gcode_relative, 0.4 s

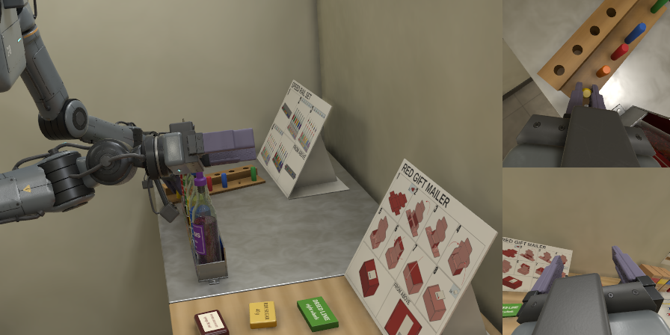R 460 -365 464, 99 -13 3, -13 -87 47, 94. L 380 674 37, 37 37 -85, 70 -71 0, 17. Base. Camera 315 -1421 788, 13 94 -32, 98 -17 -9

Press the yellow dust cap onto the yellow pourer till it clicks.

T2 G91 G1 X0.2 Y0.2 Z10.8 A0.0 B0.0 C0.0 S0.0
